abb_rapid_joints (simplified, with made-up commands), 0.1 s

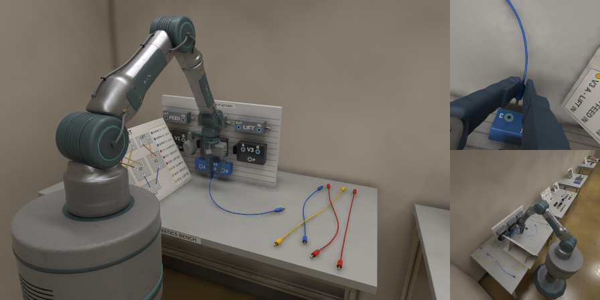R joints 1 47 101 1 27 -7, 613 -8 63, 9 1 -100, -8 100 0, 10. Torso joints 235. Base. Camera -507 -625 593, 85 43 -31, 46 -89 3
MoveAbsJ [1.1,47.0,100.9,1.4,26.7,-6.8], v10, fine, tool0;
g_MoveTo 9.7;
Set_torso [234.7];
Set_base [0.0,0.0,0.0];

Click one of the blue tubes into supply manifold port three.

MoveAbsJ [0.9,49.4,97.7,1.4,26.9,-6.0], v150, fine, tool0;
g_MoveTo 7.4;
